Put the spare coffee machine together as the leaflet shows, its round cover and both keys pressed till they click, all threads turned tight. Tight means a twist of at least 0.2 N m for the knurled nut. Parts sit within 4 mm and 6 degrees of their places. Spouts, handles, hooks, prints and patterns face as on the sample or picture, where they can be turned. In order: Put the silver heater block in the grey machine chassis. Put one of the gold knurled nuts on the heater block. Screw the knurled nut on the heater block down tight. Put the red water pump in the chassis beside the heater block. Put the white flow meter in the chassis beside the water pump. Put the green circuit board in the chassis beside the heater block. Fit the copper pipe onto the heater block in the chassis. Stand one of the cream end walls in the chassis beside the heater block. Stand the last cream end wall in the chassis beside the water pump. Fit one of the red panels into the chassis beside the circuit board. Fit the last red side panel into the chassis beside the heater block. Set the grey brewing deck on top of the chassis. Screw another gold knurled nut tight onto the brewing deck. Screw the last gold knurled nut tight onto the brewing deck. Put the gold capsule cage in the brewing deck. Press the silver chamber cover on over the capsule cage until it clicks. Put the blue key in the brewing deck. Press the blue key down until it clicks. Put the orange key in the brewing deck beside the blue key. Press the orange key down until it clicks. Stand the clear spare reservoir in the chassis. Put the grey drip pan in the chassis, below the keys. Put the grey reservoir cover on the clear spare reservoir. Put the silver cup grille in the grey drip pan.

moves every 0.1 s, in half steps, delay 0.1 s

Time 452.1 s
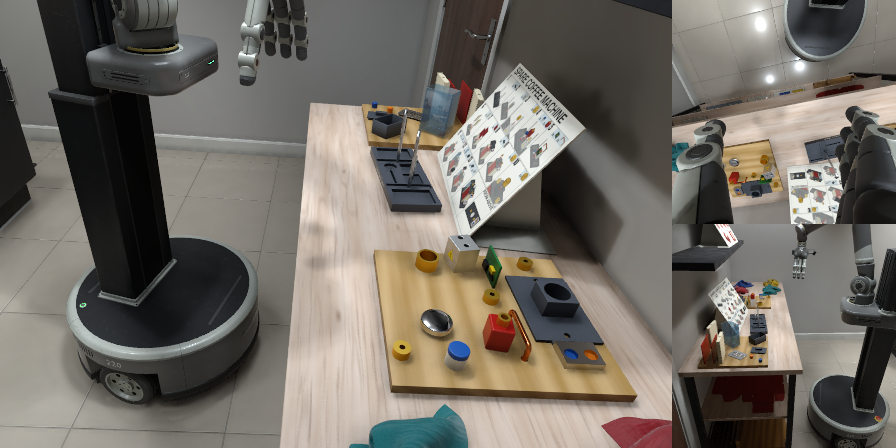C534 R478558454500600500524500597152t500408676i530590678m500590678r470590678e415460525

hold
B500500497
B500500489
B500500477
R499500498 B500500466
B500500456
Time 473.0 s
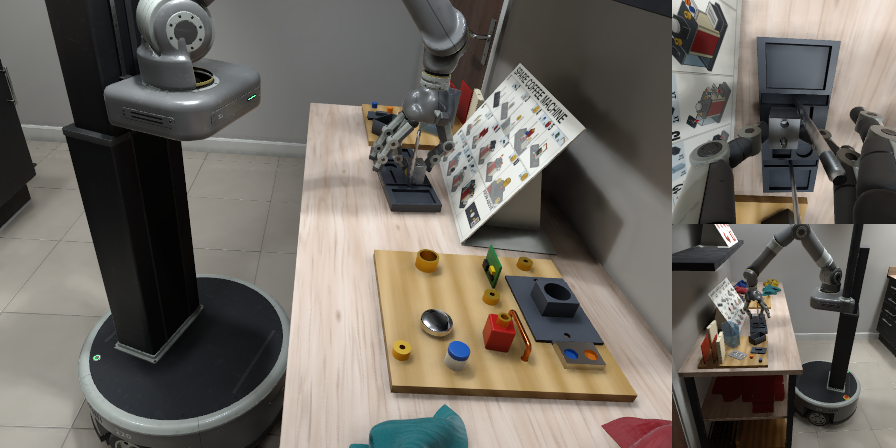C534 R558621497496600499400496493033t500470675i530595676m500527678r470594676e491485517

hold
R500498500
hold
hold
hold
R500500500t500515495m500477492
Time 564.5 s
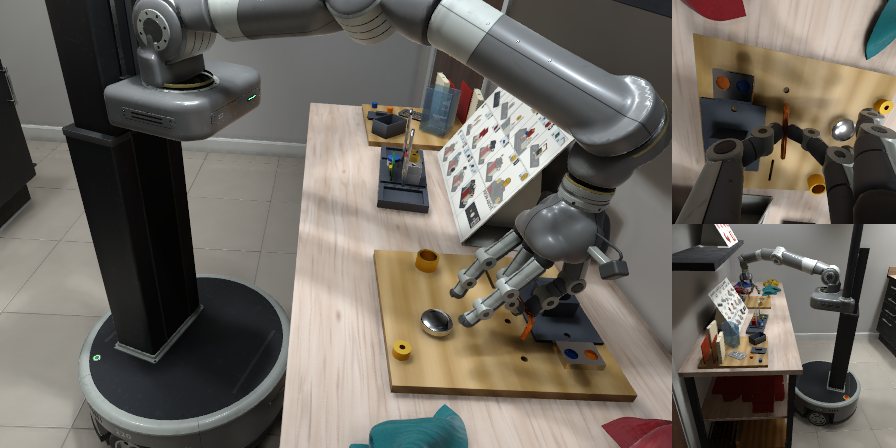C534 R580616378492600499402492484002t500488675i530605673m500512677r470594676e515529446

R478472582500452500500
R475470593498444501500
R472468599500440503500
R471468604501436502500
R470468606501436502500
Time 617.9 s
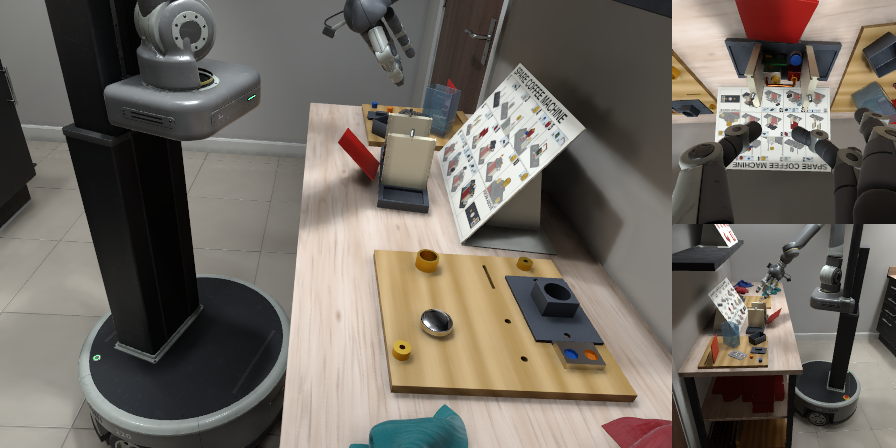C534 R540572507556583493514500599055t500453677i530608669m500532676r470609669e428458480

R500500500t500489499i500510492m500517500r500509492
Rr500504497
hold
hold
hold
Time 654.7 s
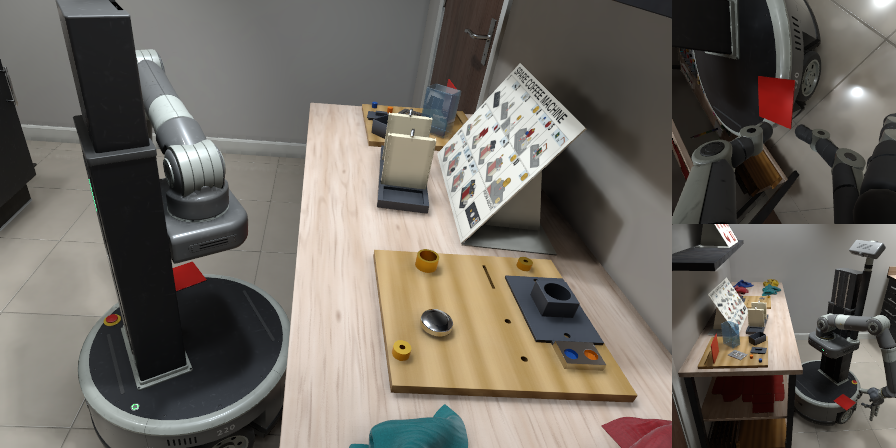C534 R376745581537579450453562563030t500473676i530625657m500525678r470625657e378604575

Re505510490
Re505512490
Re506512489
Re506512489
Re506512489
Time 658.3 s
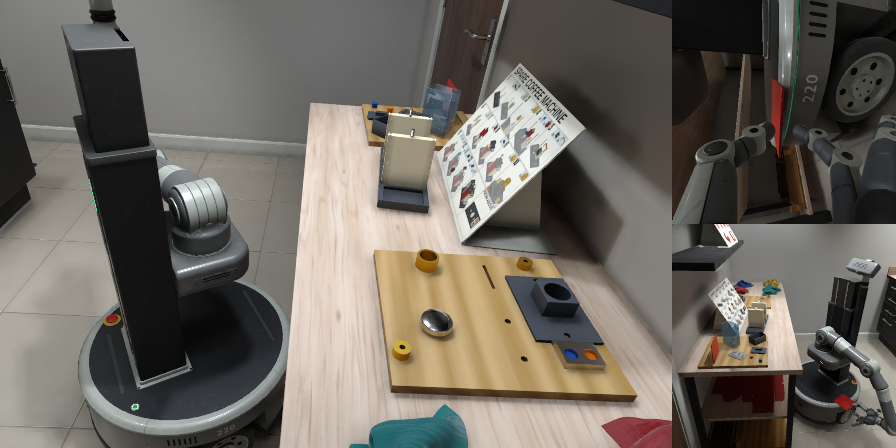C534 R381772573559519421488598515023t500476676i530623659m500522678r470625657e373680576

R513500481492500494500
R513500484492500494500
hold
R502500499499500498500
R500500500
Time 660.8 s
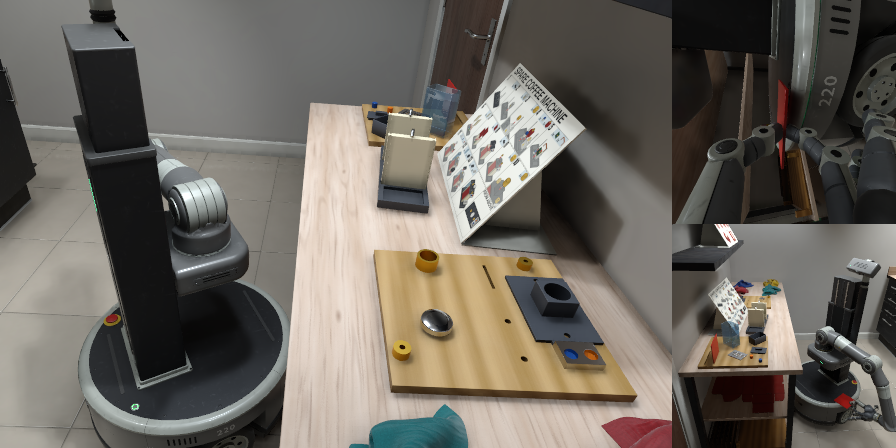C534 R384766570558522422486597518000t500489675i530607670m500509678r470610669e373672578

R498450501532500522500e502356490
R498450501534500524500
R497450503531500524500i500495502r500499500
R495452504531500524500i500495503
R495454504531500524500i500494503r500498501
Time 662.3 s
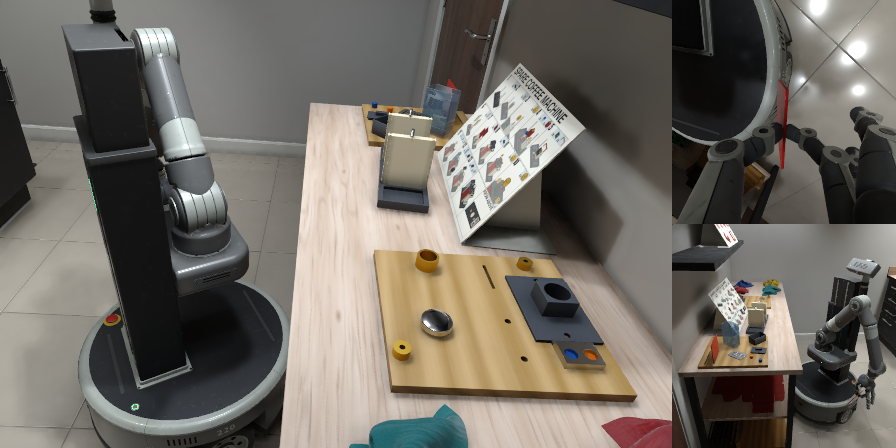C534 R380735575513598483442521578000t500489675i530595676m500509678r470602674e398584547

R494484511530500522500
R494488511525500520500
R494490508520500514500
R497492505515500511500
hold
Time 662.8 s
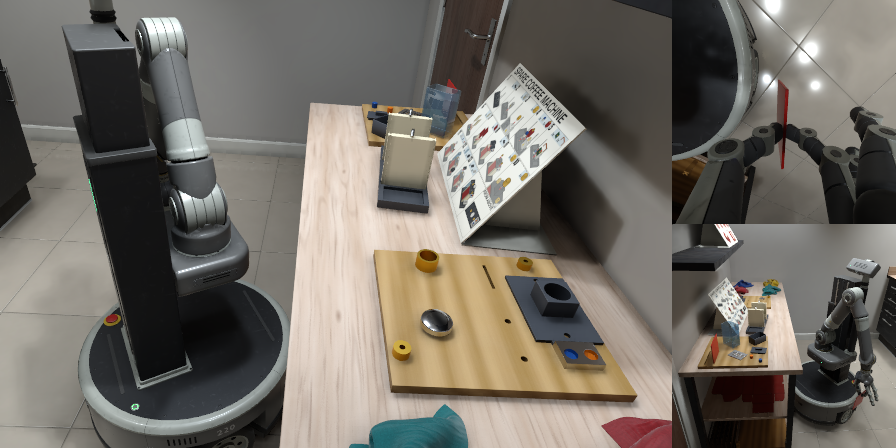C534 R377731578495600507440491580000t500489675i530595676m500509678r470602674e407575536

hold
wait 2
R500498500
R500494500e495494497
R500486500e495486497
R500480500e497480500
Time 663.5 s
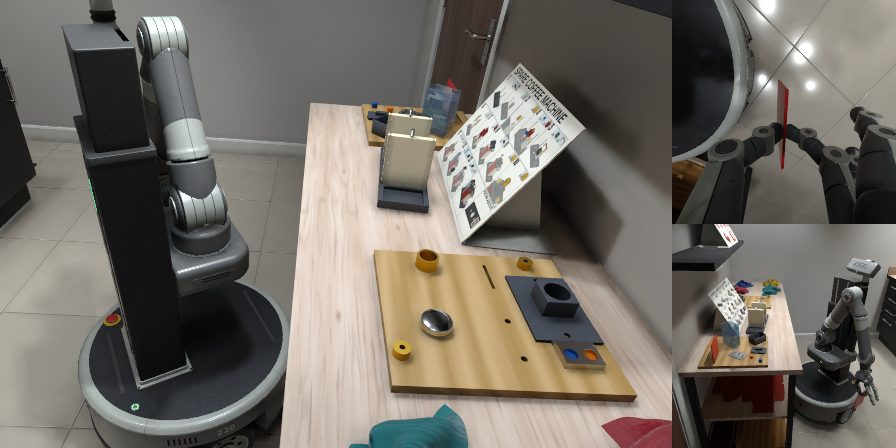C534 R377730579493599509441489580000t500489675i530595676m500509678r470602674e407574535

R500474500e498474501
R500470500e498468501
R500464500e500464500
R500458500e502460496
R500452500e506456492
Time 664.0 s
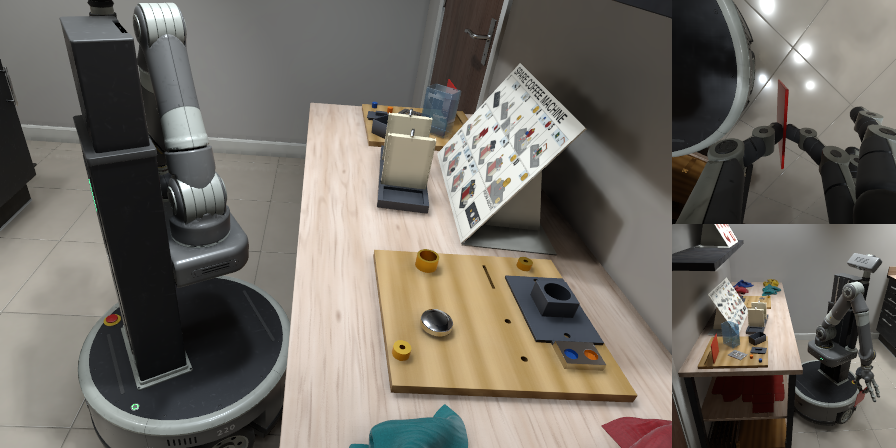C534 R377723579493599509441489580000t500489675i530595676m500509678r470602674e407566534

R500452500e506456492
R500458500e500460497
R500462500e500460500
R500462500e500460500
R500460500e500460500
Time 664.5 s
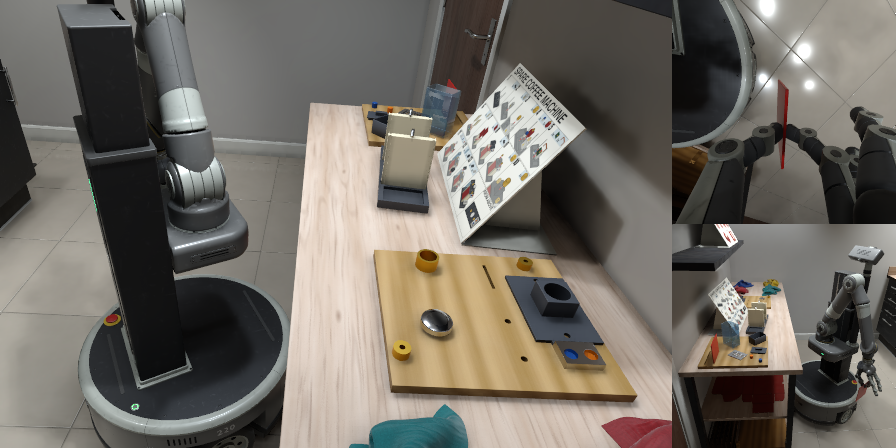C534 R377710579493599509441489580000t500489675i530595676m500509678r470602674e408554533

R500460500e500460500
R500462500e498460501
R502462499e500460500
R500462500e500460500
R500460500e502460499
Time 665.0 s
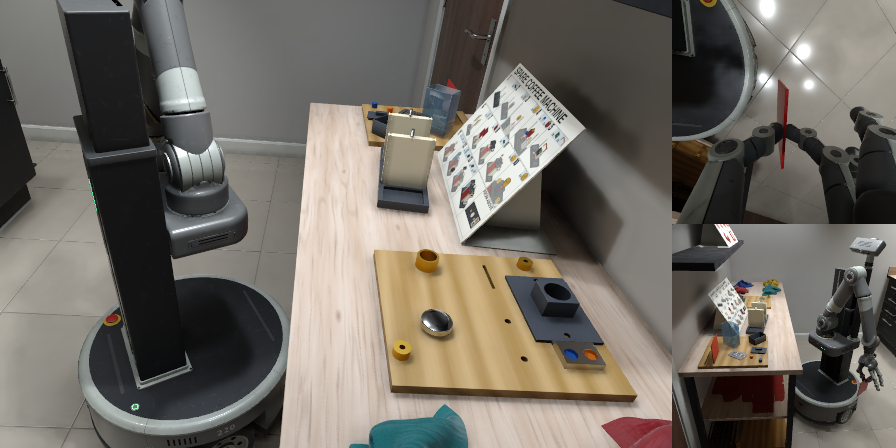C534 R377699579493599509441489580000t500489675i530595676m500509678r470602674e408543533

R500460500e502460499
R500460500e500460500
R500462500e498460501
R500462500e498460501
R500458500e502458499
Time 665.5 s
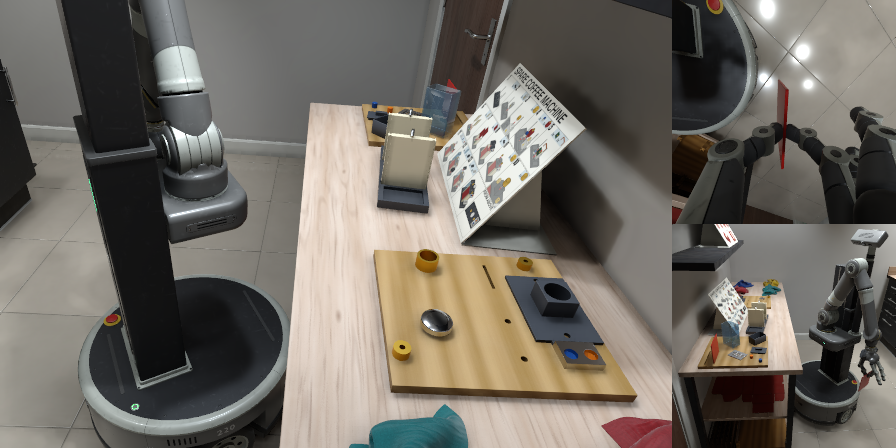C534 R377688579493599509441489580000t500489675i530595676m500509678r470602674e408532533

R500458500e502458499
R500460500e500460500
R502462499e498462501
R500458500e502460499
R499460498e502460499
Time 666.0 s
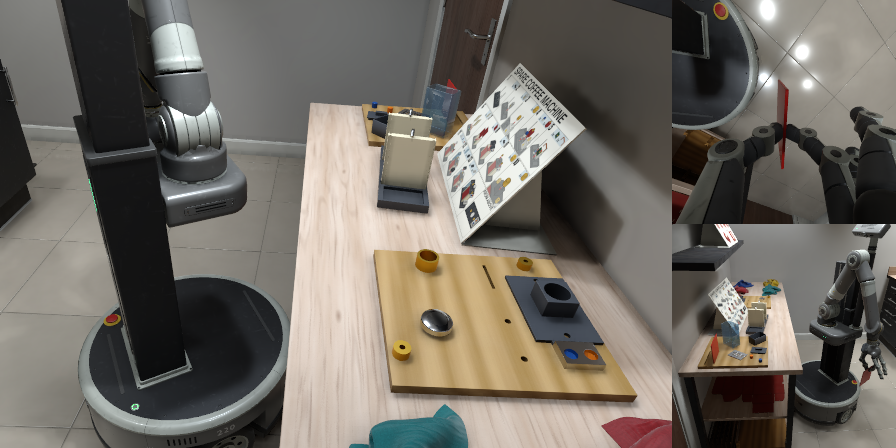C534 R377677579493599509441489580000t500489675i530595676m500509678r470602674e408521533

R500462500e500462500
R500462500e500462500
R500462500e500462500
R500464500e498462501
R502464499e498462501
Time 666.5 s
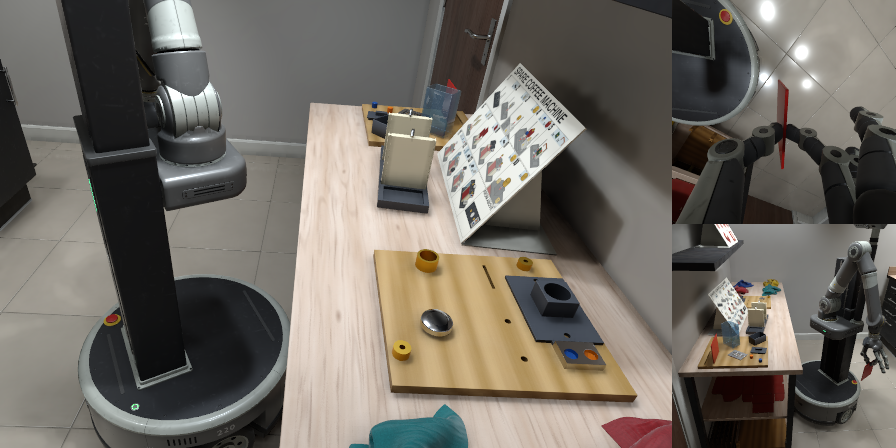C534 R377666579493599509441489580000t500489675i530595676m500509678r470602674e408510533

R500460500e500460500
R500458500e502460499
R500460500e502460499
R500462500e500460500
R500462500e500460500
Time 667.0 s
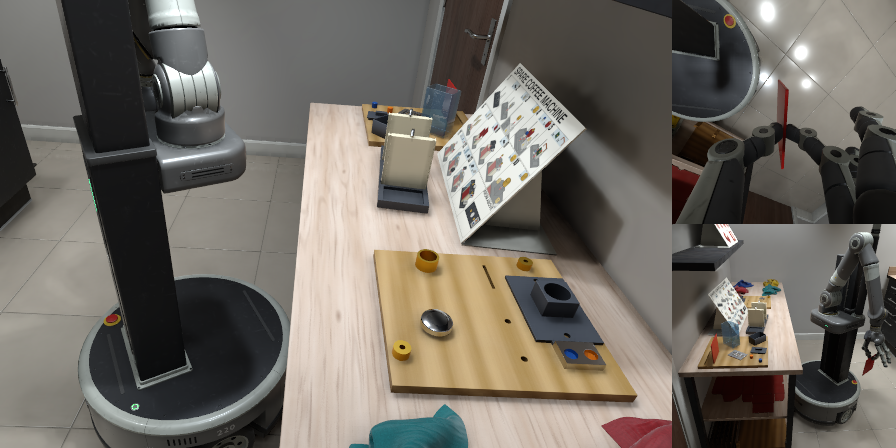C534 R377655579493599509441489580000t500489675i530595676m500509678r470602674e408499533

R500462500e498462501
R502462499e500460500
R500460500e502460499
R500462500e500462500
R500460500e500460500
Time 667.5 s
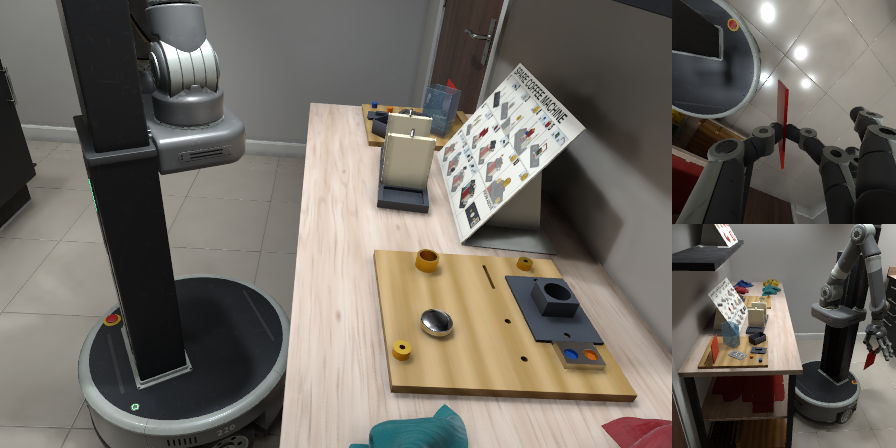C534 R377644579493599509441489580000t500489675i530595676m500509678r470602674e408488533

R500460500e500460500
R500462500e498460501
R500468500e495464507
R500474500e494468508
R500482500e497478505
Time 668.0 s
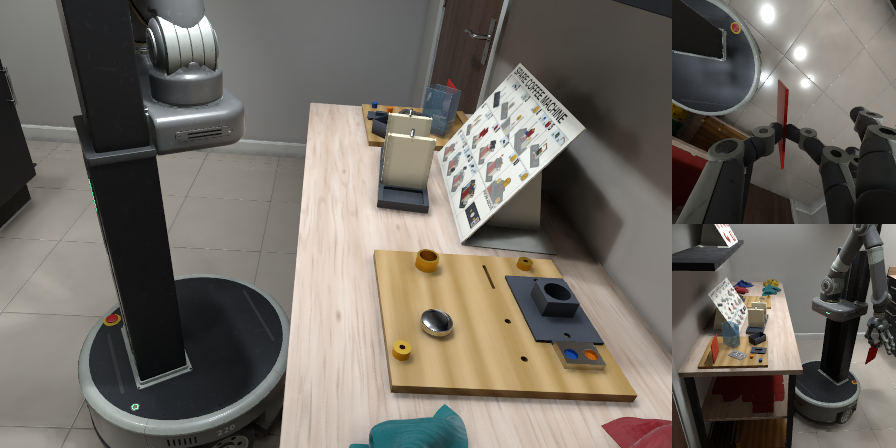C534 R377634579493599509441489580000t500489675i530595676m500509678r470602674e407478534

R500486497e500486500
hold
R500496500
hold
hold
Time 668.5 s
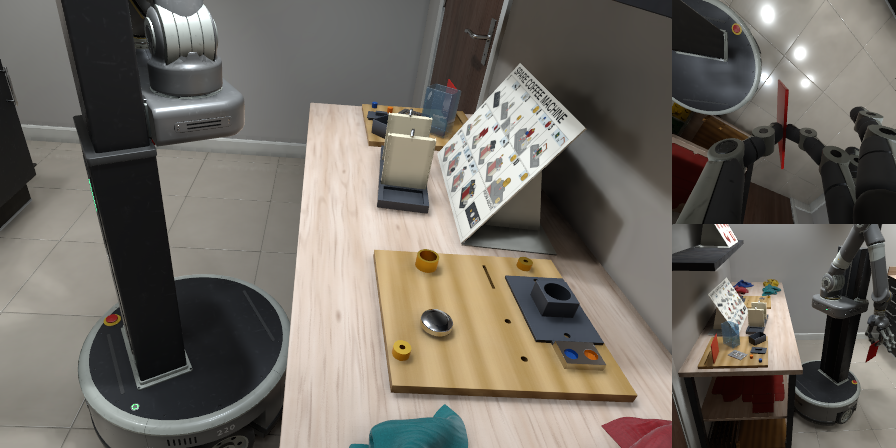C534 R377631578493599509441489580000t500489675i530595676m500509678r470602674e407474535

hold
R510486505500504500500
R523470512500508500500
R540452518500514500500
R552436526500520500500
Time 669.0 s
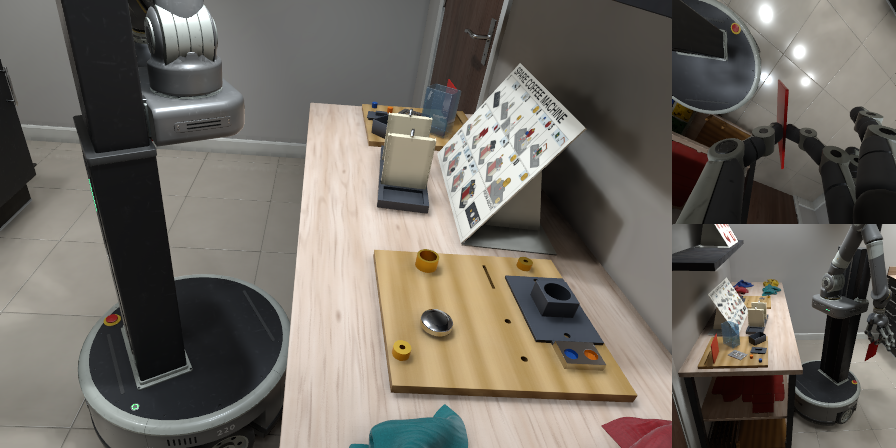C534 R381627580494599509444489582000t500489675i530595676m500509678r470602674e409473532

R561424534500522500500
R567418535502524499500
R570416535502526499500
R573418532500528500500
R577422528499528498500
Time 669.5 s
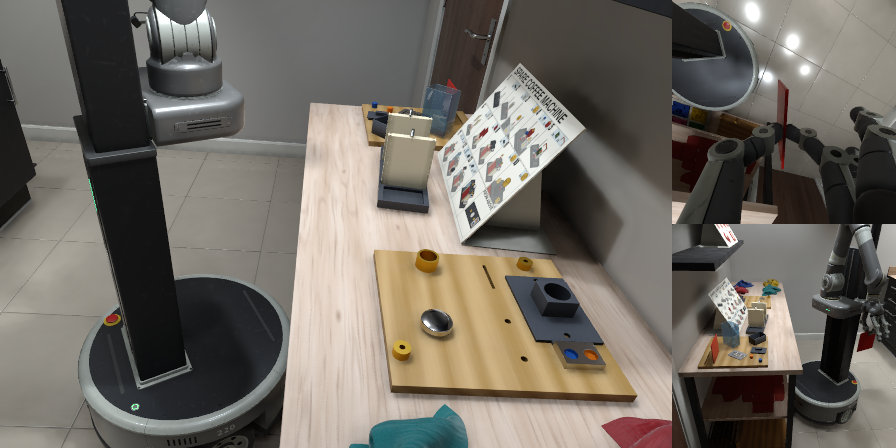C534 R399605590495599511465488593000t500489675i530595676m500509678r470602674e422467517

R582426524499528498500
R587430518499530498500
R590432512500532497500
R592436508500532497500
R596440504499532498500
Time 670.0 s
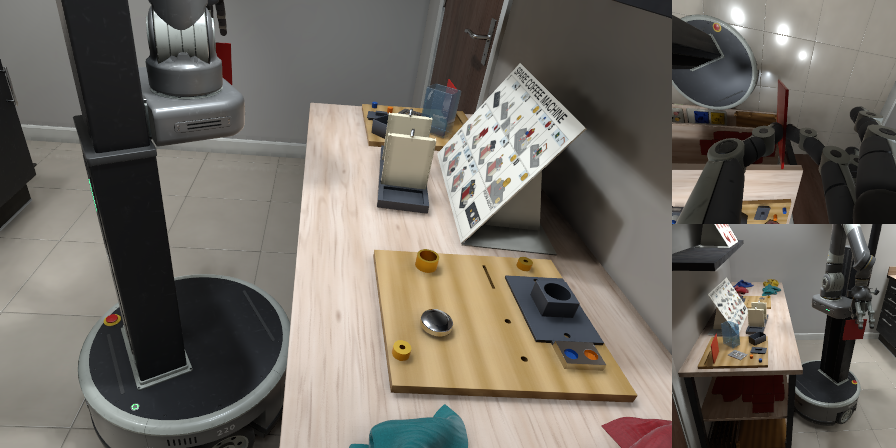C534 R423585595499599512493488599000t500489675i530595676m500509678r470602674e430465503

R599444499499534498500
R600448493500534497500
R602452486500534497500
R602456480499534498500
R604462474499536498500
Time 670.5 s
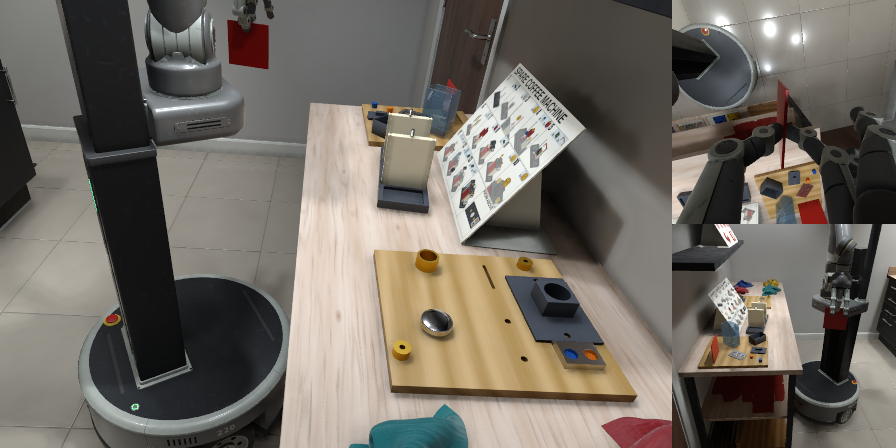C534 R450570593503599512525488596000t500489675i530595676m500509678r470602674e432465494

R603466466497536497500e508502482
R601470458497536497500
R598476452500538497500
R596482446500538497500
R594486440497536497500
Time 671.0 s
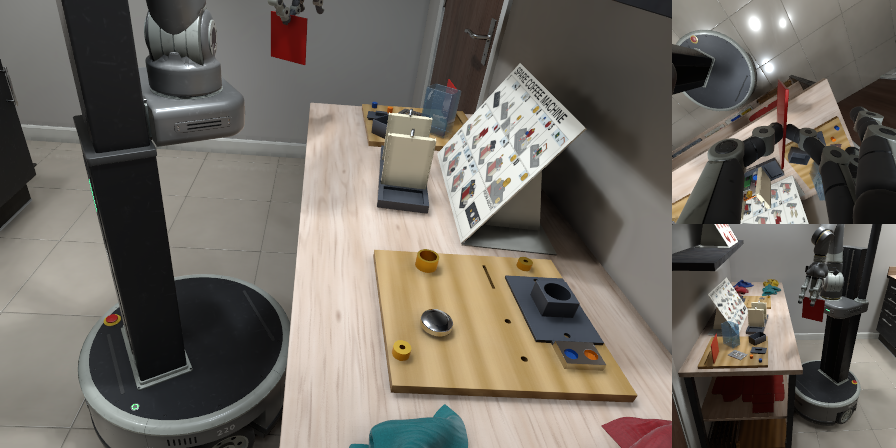C534 R479562581507599510557488581000t500489675i530595676m500509678r470602674e434466489

R591490437497536497500
R590492433499536498500
R588494427499536498500
R583496425497536497500
R578498422497534497500e503498500
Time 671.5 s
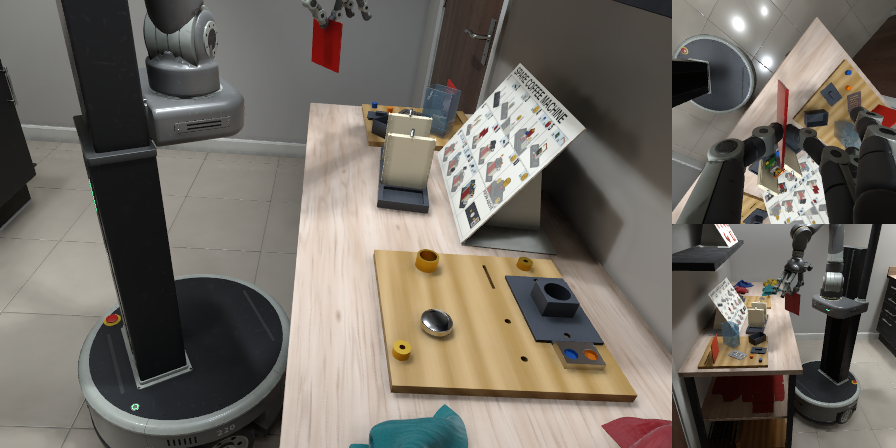C534 R504559562510599506582488557000t500489675i530595676m500509678r470602674e433466487

R574498417499534498500e506498500
R572498412499536498500e502500506
R568500410496536498500e502500511
R561502408496534498500
R558504405499534498500
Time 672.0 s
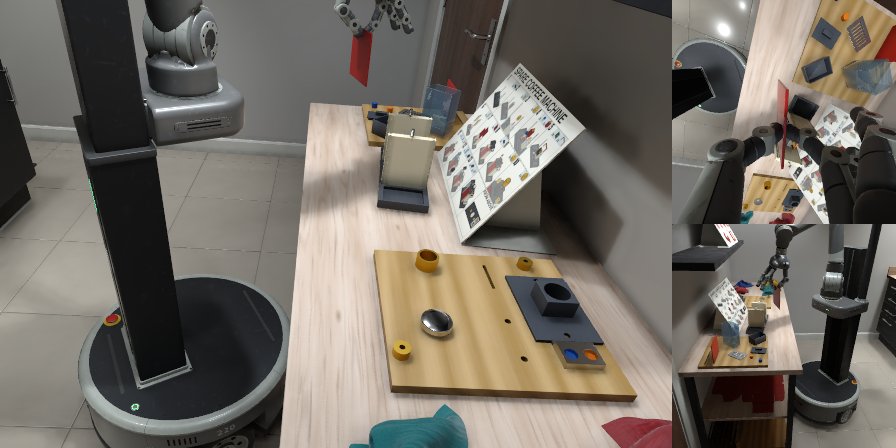C534 R524559538512599500596488526000t500489675i530595676m500509678r470602674e433465489

R555506402499534498500
R555508405497532500500
R550514411497530500500
R544520422497528497500
R528526450497518497500
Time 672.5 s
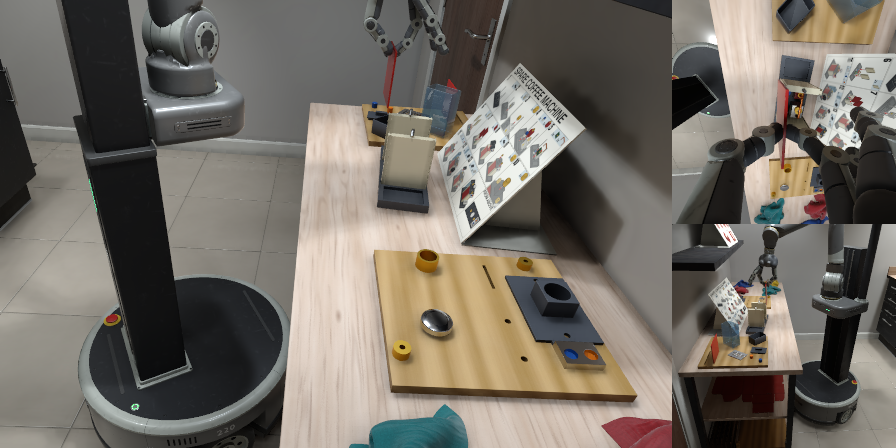C534 R539562512511599496599489495000t500489675i530595676m500509678r470602674e437465497

R511528480499508498500
R503520497
hold
hold
hold
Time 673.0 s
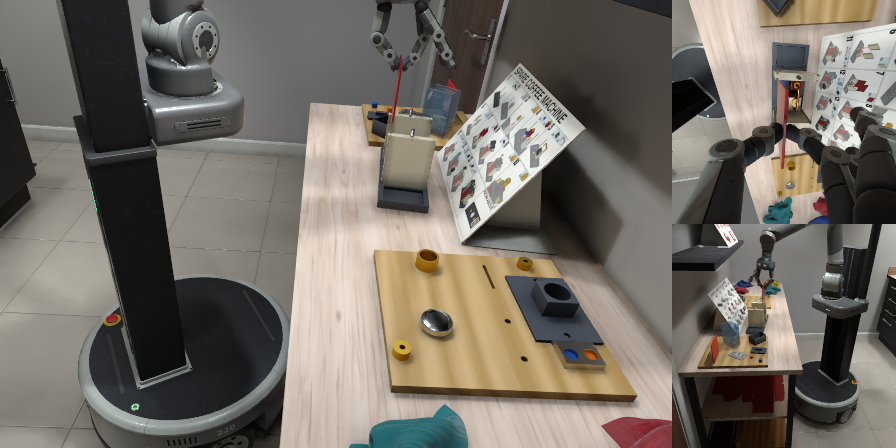C534 R542567507512599494599488489000t500489675i530595676m500509678r470602674e441466503

hold
hold
R498506501
R496512501
R497514500
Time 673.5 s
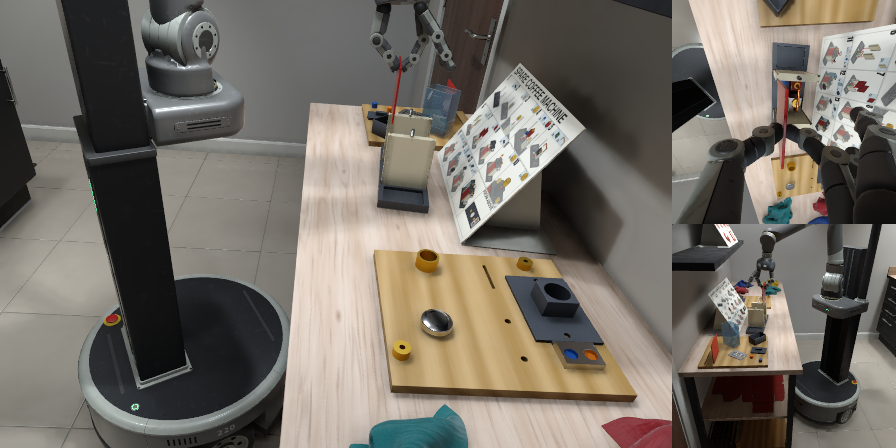C534 R541568507512599494599488489000t500489675i530595676m500509678r470602674e441466503

R498514501
hold
hold
hold
hold
R500500500
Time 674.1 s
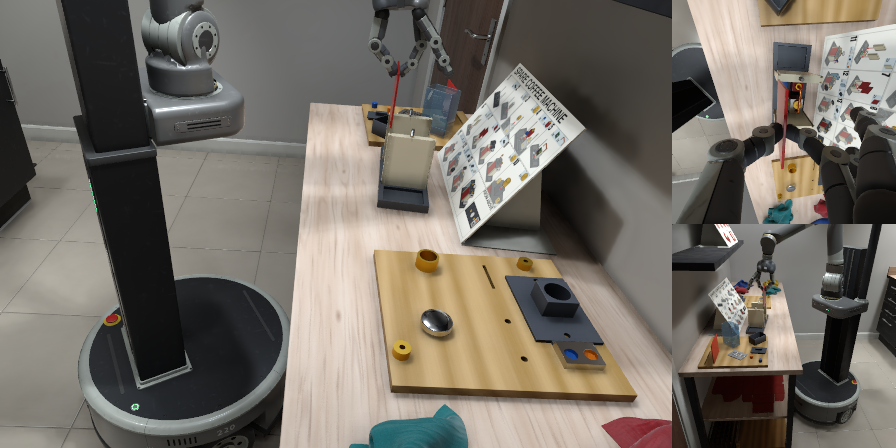C534 R541570507512599494599488489000t500489675i530595676m500509678r470602674e441466504

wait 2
R499502493499502498500
R498504489
R499506490
R505508496
R505506503
R504500507503500500500
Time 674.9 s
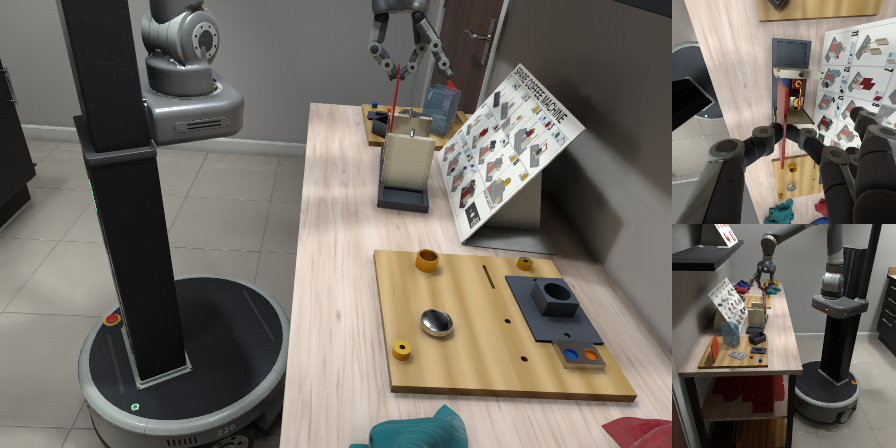C534 R541572505512599494598487488000t500489675i530595676m500509678r470602674e442466504

R498498507504500499500
R495500504504500499500
R494500502
R496500501503500500500
R497500500504500499500
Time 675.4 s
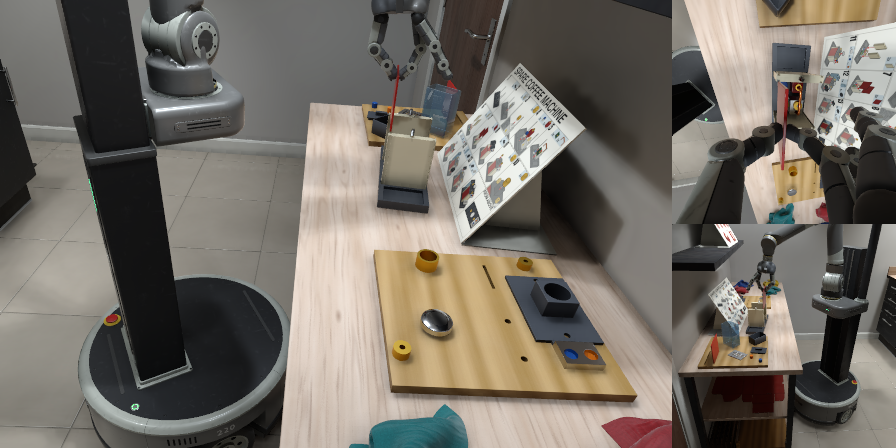C534 R541572507513599496598487488000t500489675i530595676m500509678r470602674e441466503

R500502494506500500500
R503502495503498500500
R506500498503494500500
R506500500503490500500
R504500499502490499500
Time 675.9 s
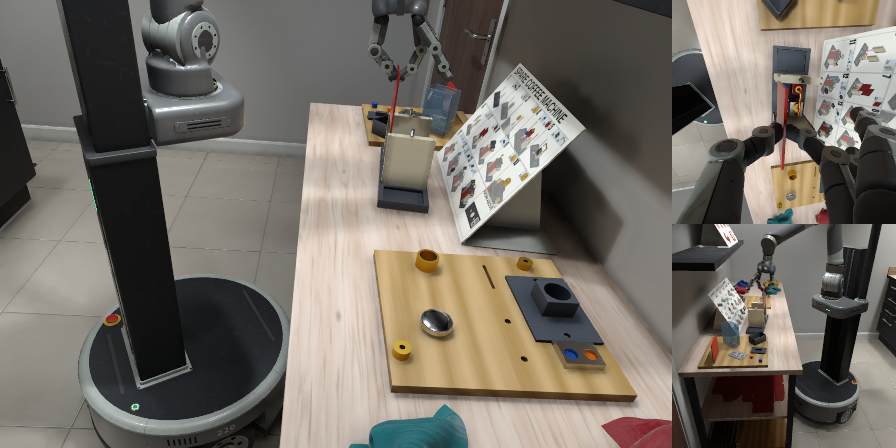C534 R541572506513599500599487490000t500489675i530595676m500509678r470602674e441466503

R502500499502496499500
R497500500502504499500
R494500500503510500500
R493502501501514502500
R493502501501514502500
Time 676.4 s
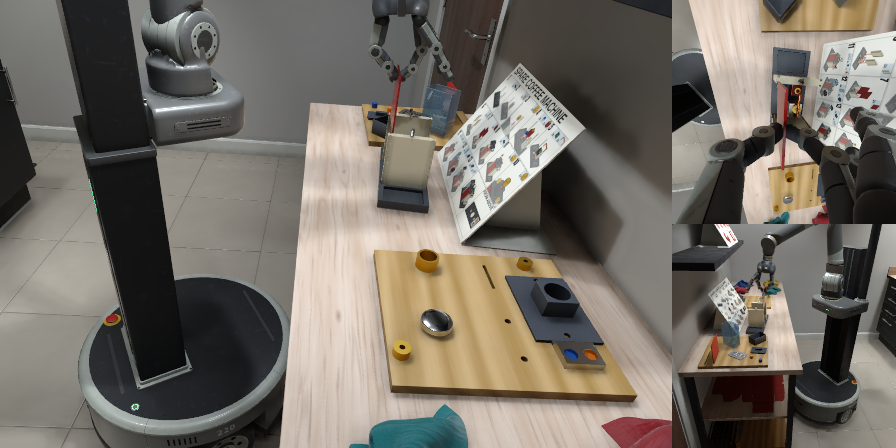C534 R541573506513599502599487490000t500489675i530595676m500509678r470602674e441466503

R493500501503512500500
hold
R500500500500500500500
R504504499496494501500
R506508498496488501500
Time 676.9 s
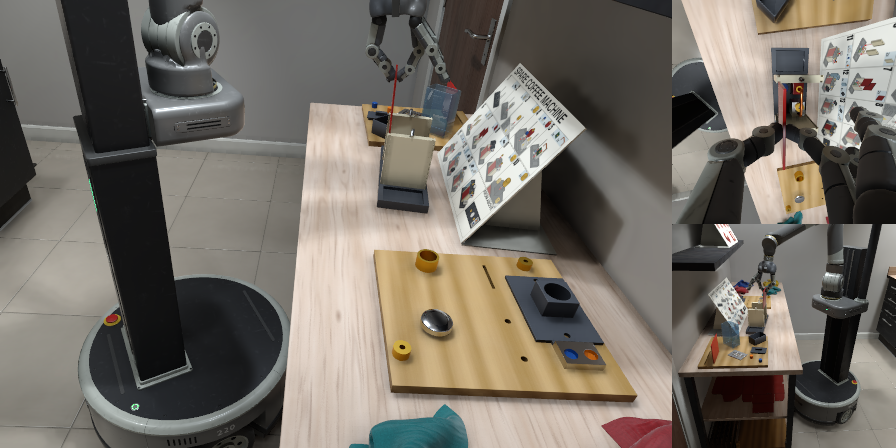C534 R540573506513599501598487482000t500489675i530595676m500509678r470602674e440465502

R504506499497492500500
hold
hold
R500512500
R500528500
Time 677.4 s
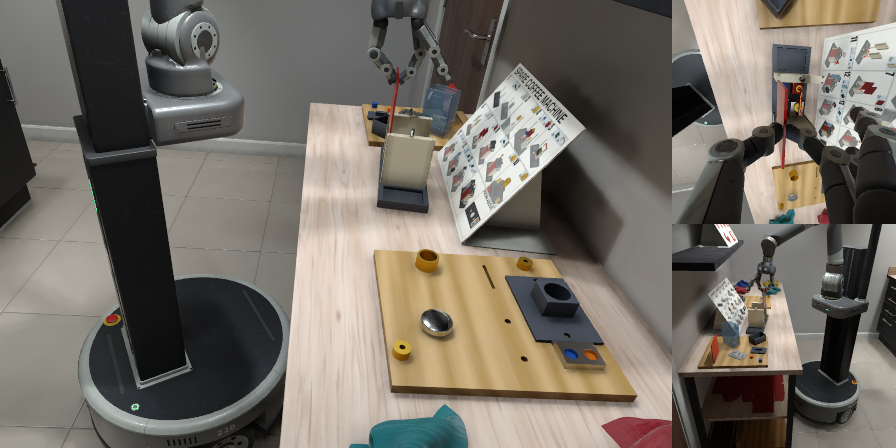C534 R541574506513599499598487488000t500489675i530595676m500509678r470602674e442466504

R502542499
R500552497e524508540
R499556498e528510542
R500554500503500500500
R499554498
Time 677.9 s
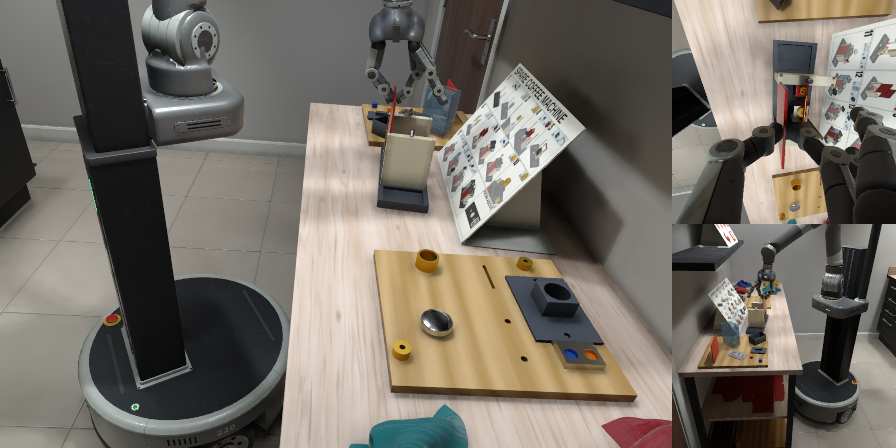C534 R541586506512599499598488488000t500489675i530595676m500509678r470602674e448467512

R500552500
R500546500
R500538500
R499528498
R500516500
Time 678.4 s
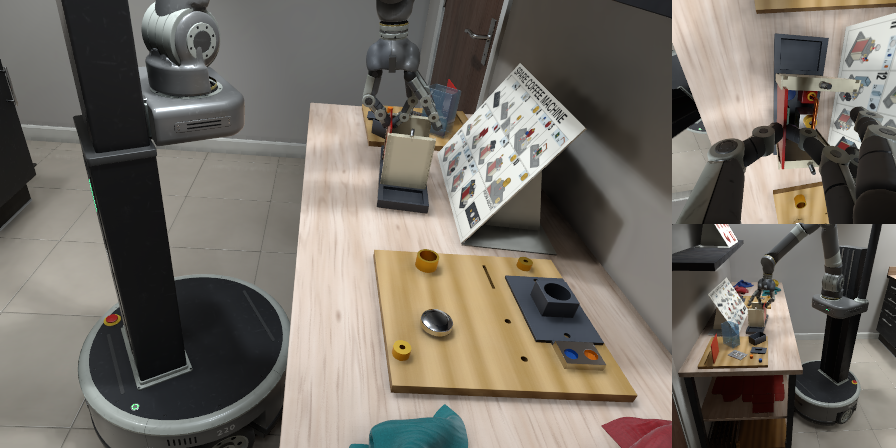C534 R541600505512599500598488487000t500489675i530595676m500509678r470602674e456471520

R500506500
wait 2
Rt500513494m500478490
Rt500501500m500499500
Rt500498500m500501500
R500502500t500497500m500502500
Rt500496499m500503499
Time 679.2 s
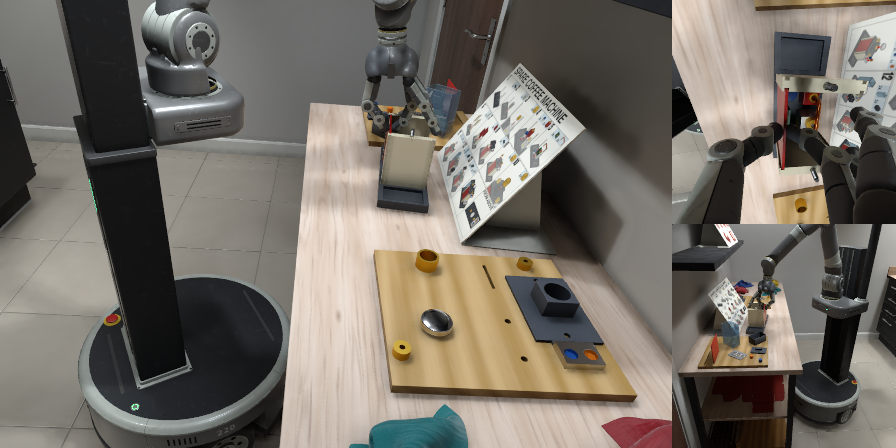C534 R541602505512599500598488487001t500487676i530595676m500511679r470602674e457471520

Rt500494500i500508496m500506499r500506496
Rt500494500i500517491r500513491
Rt500497500i500523486m500504500r500514491
Rt500499501i500520486r500515489
Ri500511492r500511491
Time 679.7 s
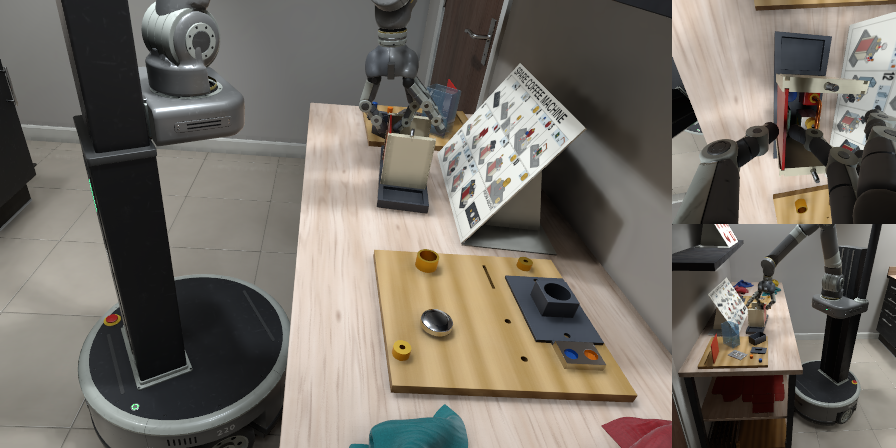C534 R541602505512599500598488487013t500481675i530613666m500517678r470615665e457471520

R500492500i500508493
R500480500
R500470500
R500468500i500502498r500505496
R500476500
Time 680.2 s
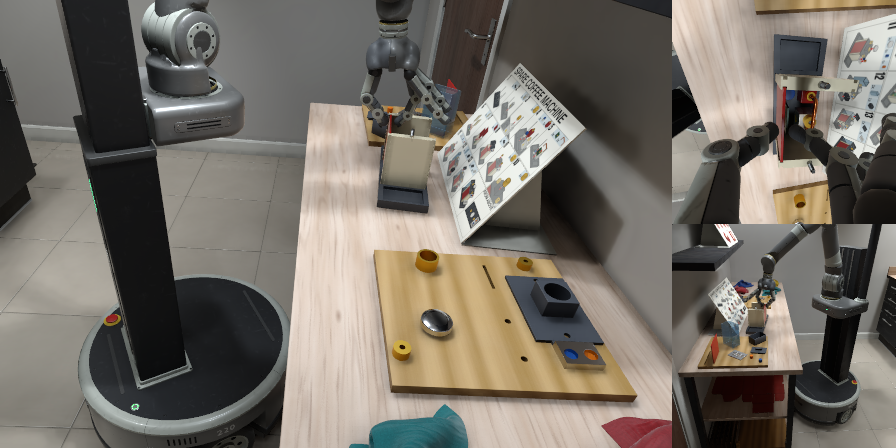C534 R541597506513599501598488487013t500481676i530624658m500517678r470618663e455470518

hold
R500498500r500504496
hold
hold
R500482500t500492500m500509501r500505496
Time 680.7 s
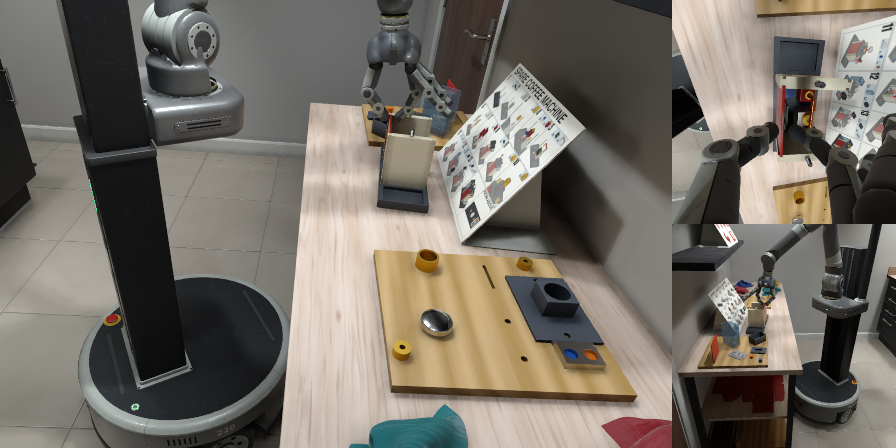C534 R541595506512599501598488487013t500481676i530624657m500517678r470621660e453469517

R502468506t500488500m500512501r500505496
R510468539508498501500m500511500
R519480576516496500500r500501499
R525494602520496499500
R527504614523496499500
